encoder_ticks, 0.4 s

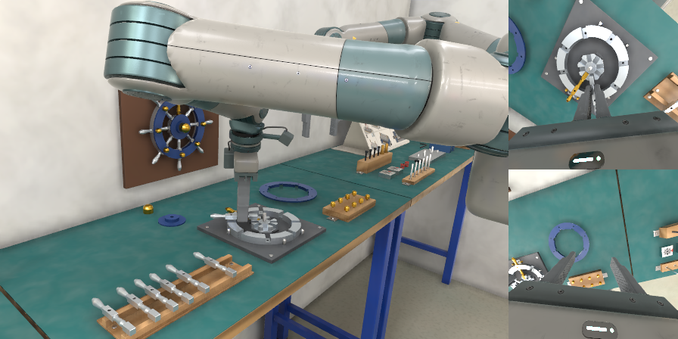R joints 111 35 -108 101 -74 82 -96, 608 -177 957, 0 0 -100, -36 -93 0, 87. L joints 100 47 -113 121 83 -65 -58, 545 205 824, 12 -11 -99, -72 67 -17, 9. Torso joints 619. Base. Camera -37 809 1186, 65 -71 -29, -73 -68 4
3311,2445,824,3197,1203,2976,952,87,3188,2583,768,3421,2991,1306,1384,9,619,0,0,2048

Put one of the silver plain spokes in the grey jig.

3311,2445,824,3196,1203,2976,952,87,3183,2582,767,3421,2983,1310,1390,0,619,0,0,2048
